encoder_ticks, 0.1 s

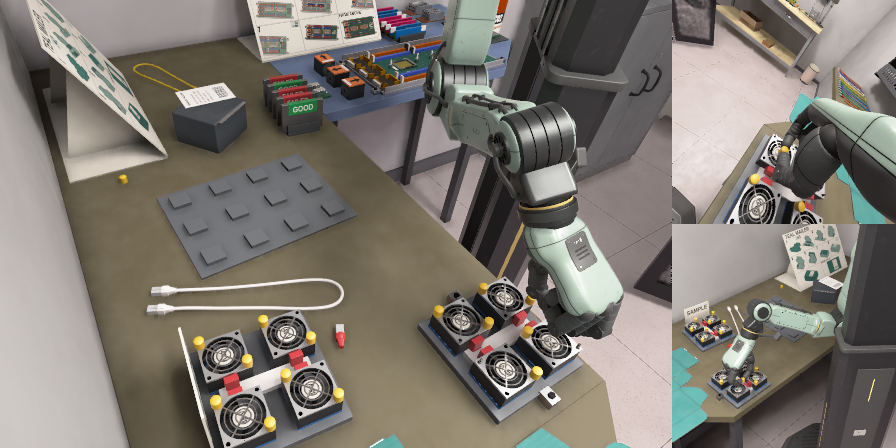R joints -101 3 111 19 -85 -27, -92 442 78, -1 -7 -100, -67 74 -5, 1, tips 22 41 128, 25 69 131, 8 54 76, -13 52 68. Torso joints 745. Base. Camera 166 867 594, 9 -72 -69, -98 -18 5
900,2083,3315,2267,1077,1745,1,22,41,128,25,69,131,8,54,76,-13,52,68,745,0,0,2048

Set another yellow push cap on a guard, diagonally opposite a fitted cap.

859,2109,3261,2256,1120,1768,0,23,45,127,26,65,129,8,53,77,-13,52,68,745,0,0,2048
